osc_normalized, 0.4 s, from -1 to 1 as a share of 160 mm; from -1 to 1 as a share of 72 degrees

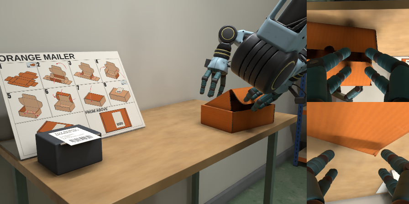R 545 -27 887, 9 30 -95, -26 93 27, 74, tips 18 -45 131, 19 45 131, -19 45 131, -19 -45 131. L 357 12 885, 71 -3 -71, 5 100 0, 22, tips 18 19 131, 19 -19 131, -19 -19 131, -19 20 131. Base. Camera -28 841 1057, 70 -69 -19, -70 -71 -1

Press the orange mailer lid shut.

[-0.013, 0.007, -0.023, 0.002, -0.003, 0.001, -0.34, 0.000, 0.000, 0.000, 0.000, 0.000, 0.000, 0.000, 0.000, 0.000, 0.000, 0.000, 0.000, 0.000, 0.000, 0.000, 0.000, 0.000, 0.000, 0.59, 0.000, 0.000, 0.000, 0.000, 0.000, 0.000, 0.000, 0.000, 0.000, 0.000, 0.000, 0.000, 0.000, 0.000, 0.000]
